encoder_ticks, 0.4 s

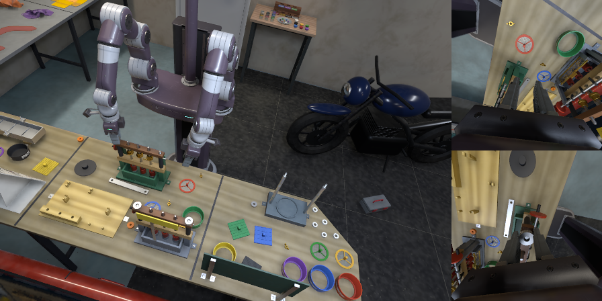R joints -2 5 30 113 -1 32 -110, 368 -193 238, 1 1 -100, -93 -38 -1, 29. L joints 1 5 32 113 32 30 -104, 378 125 242, 7 -25 -97, 97 26 0, 30. Torso joints 725. Base. Camera 1014 337 1132, -64 -6 -77, -25 96 13
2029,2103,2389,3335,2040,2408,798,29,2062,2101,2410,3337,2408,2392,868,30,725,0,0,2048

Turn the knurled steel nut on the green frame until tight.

2027,2106,2386,3333,2039,2410,1369,0,2063,2101,2410,3336,2408,2393,867,30,725,0,0,2048
